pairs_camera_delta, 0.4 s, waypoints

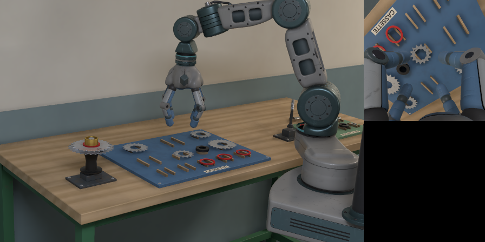R 1 -9 1760, -6 96 28, -69 -24 68, 74, tips 0 -47 157, 46 0 158, 0 46 158, -47 0 158. Base. Camera 605, 5 -96 -28

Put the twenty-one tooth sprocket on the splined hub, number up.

position x=+114 y=+21 z=+107 rotation rx=+0.2 ry=-2.9 rz=-1.0 grip=+1 thumb thumb_x=+0 thumb_y=+0 thumb_z=+0 index index_x=+0 index_y=+0 index_z=+0 middle middle_x=+0 middle_y=+0 middle_z=+0 ring ring_x=+0 ring_y=+0 ring_z=+0 | base forward=+0 left=+0 turn_left=+0.0
